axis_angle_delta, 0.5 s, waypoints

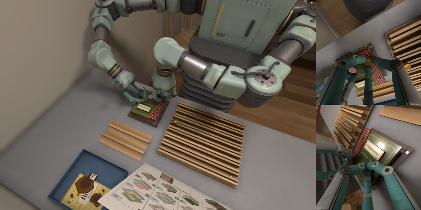R 419 -243 48, -5 74 -67, 5 -66 -75, 0, tips 0 -10 147, 6 1 146, -7 1 146. L 380 -165 60, 0 0 -100, -12 99 0, 15, tips 0 16 146, 15 -7 146, -13 -8 145. Base. Camera 770 4 588, -53 -26 -81, -47 88 2

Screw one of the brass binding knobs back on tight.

right position: -0.1 0.0 -0.2; rotation: -0.39 0.92 0.07 0.6; thumb: 0.0 0.4 -0.2; index: -0.5 0.0 -0.2; middle: 0.5 0.1 -0.2
left position: 0.0 0.0 -0.4; rotation: -0.20 -0.07 -0.98 0.5; gripper: 0.0; thumb: 0.0 -0.8 -0.4; index: -1.2 0.7 -0.6; middle: 1.2 0.6 -0.6
base: 0.0 0.0 0.0
